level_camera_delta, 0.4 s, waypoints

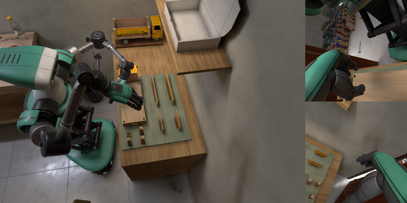R -99 649 372, 0 100 0, 100 0 -1, 96, tips 15 -12 123, 21 106 124, 4 106 125, -13 107 122, -28 104 102. L -191 1062 654, 20 94 -27, 78 1 63, 23, tips 14 -21 124, 15 -73 125, 6 -44 74, -10 -40 66, -22 -40 59. Base. Camera 1275, 2 87 50, 100 -2 0

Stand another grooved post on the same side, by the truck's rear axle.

R500500500 L520517386510446514499t500500500i499501500m500500499r500500500l501501500
